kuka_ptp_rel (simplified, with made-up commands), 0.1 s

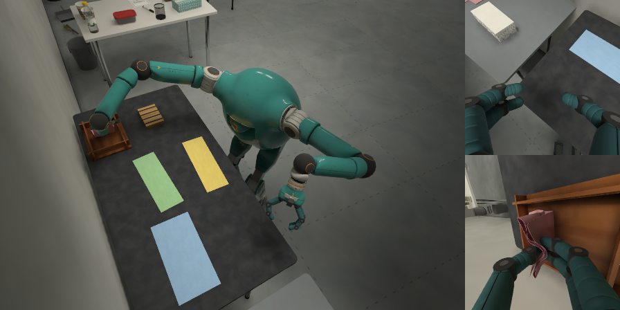R joints 135 74 -122 69 -93 96 131, 560 -542 94, -25 -61 -75, 32 68 -66, 0, tips 0 -7 146, 12 4 147, -12 4 148. L joints 21 95 38 122 -101 88 -41, 498 422 189, 57 12 -82, 20 -98 0, 56, tips 0 37 134, 12 -36 136, -12 -36 136. Torso joints 318. Base. Camera 988 523 1136, -52 -35 -78, -60 80 4

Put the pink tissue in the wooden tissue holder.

R: PTP_REL {A1 -0.56, A2 0.06, A3 0.70, A4 0.33, A5 0.82, A6 -1.09, A7 0.67}
L: PTP_REL {A1 -0.01, A2 -0.05, A3 0.03, A4 -0.01, A5 -0.01, A6 0.02, A7 -0.04}
